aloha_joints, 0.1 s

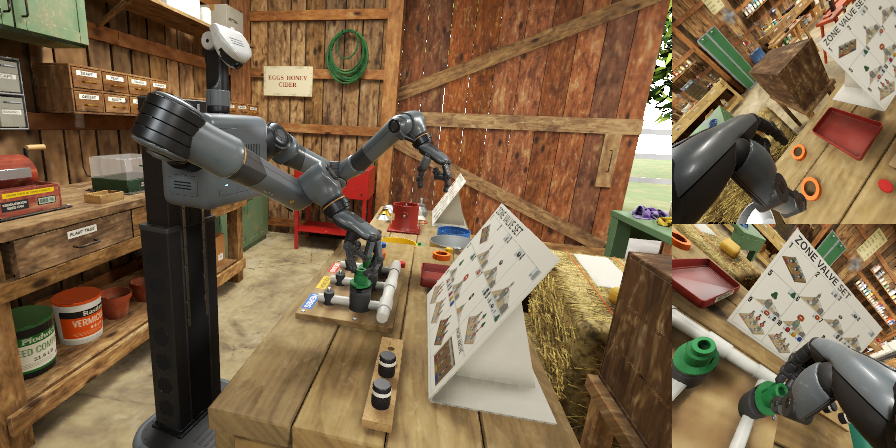R joints 82 68 -99 131 36 -67 95, 533 -111 116, 4 -8 -100, 100 4 4, 17, tips 17 28 124, 25 61 124, 6 62 126, -14 43 57. L joints 32 53 -1 106 55 -92 14, 609 357 255, -1 0 -100, -99 17 1, 48, tips 17 -2 123, 28 -90 125, 6 -44 75, -13 -40 67. Torso joints 666. Base. Camera 784 -913 431, -36 90 -25, 92 38 4
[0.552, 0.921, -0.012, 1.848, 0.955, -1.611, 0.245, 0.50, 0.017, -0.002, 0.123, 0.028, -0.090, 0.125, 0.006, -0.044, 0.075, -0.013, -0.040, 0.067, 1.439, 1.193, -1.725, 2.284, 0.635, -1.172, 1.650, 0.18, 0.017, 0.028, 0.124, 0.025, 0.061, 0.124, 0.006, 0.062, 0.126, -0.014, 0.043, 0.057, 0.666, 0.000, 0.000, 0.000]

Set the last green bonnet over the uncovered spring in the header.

[0.551, 0.921, -0.011, 1.848, 0.955, -1.611, 0.244, 0.51, 0.017, -0.002, 0.123, 0.027, -0.090, 0.125, 0.006, -0.044, 0.075, -0.013, -0.040, 0.067, 1.428, 1.185, -1.729, 2.277, 0.620, -1.170, 1.656, 0.02, 0.018, 0.041, 0.121, 0.025, 0.056, 0.123, 0.006, 0.053, 0.122, -0.013, 0.043, 0.056, 0.666, 0.000, 0.000, 0.000]
